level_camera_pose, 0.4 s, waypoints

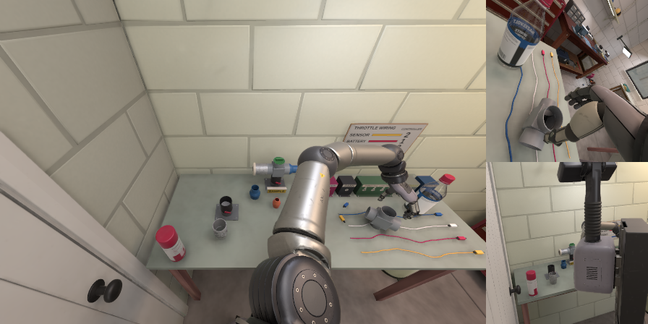R 527 515 353, 0 100 -1, 67 -1 -74, 66, tips 13 0 105, 18 79 105, 3 79 106, -11 79 102. Base. Head -57 41. Camera 641, 0 66 75, 100 0 0
R632629338500600499567499426066t500500500i500500500m500500500r500500500 B500500500 E500500

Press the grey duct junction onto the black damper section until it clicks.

R632636338500600500567500426062t500503500i500496500m500496500r500496500
